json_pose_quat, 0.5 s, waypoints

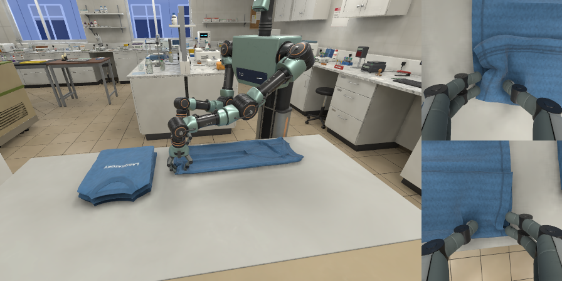R 512 -130 826, 24 26 -94, 87 -47 10, 40, tips 0 -29 145, 12 28 147, -12 28 147. L 617 59 822, -3 -16 -99, -89 45 -4, 32, tips 0 25 145, 12 -23 147, -12 -24 146. Base. Camera 951 801 1412, -50 -72 -48, -82 58 -1
{"right": {"position": [0.512, -0.130, 0.826], "rotation": [0.047, -0.841, -0.510, -0.172], "gripper": 0.040, "thumb": [0.000, -0.029, 0.145], "index": [0.012, 0.028, 0.147], "middle": [-0.012, 0.028, 0.147]}, "left": {"position": [0.617, 0.059, 0.822], "rotation": [0.057, 0.521, -0.849, 0.060], "gripper": 0.032, "thumb": [0.000, 0.025, 0.145], "index": [0.012, -0.023, 0.147], "middle": [-0.012, -0.024, 0.146]}, "base": [0.000, 0.000, 0.000]}

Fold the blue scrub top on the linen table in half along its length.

{"right": {"position": [0.511, -0.129, 0.818], "middle": [-0.012, 0.027, 0.147]}, "left": {"position": [0.617, 0.059, 0.818], "index": [0.012, -0.022, 0.147], "middle": [-0.012, -0.024, 0.147]}}
